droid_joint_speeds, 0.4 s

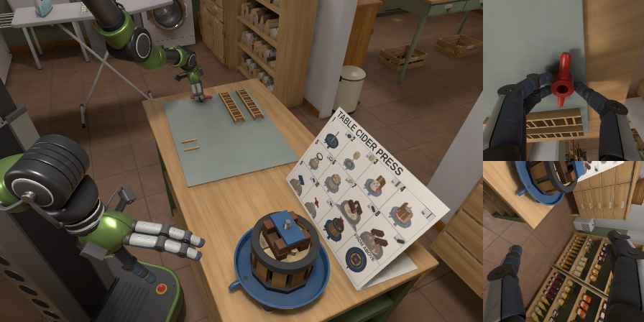R joints -8 -16 133 0 -106 0, 458 -169 295, 76 10 -64, 63 9 77, 126, tips 0 -75 146, 12 74 147, -12 74 147. L joints 84 22 45 -11 -27 -146, 153 782 29, 20 6 -98, -28 96 0, 31, tips 0 24 146, 12 -24 147, -12 -24 147. Torso joints 822. Base. Camera 639 -407 773, -18 72 -67, 97 25 1

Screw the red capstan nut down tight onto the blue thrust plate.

[0.00, 0.00, 0.00, 0.00, 0.00, 0.00, 0.00, 0.000, 0.000, 0.000, 0.000, 0.000, 0.000, 0.000, 0.000, 0.000, 0.00, 0.00, 0.00, 0.00, 0.00, 0.00, 0.91, 0.000, -0.037, -0.014, 0.000, 0.026, -0.009, 0.000, 0.024, -0.008, 0.000, 0.000, 0.000, 0.000]
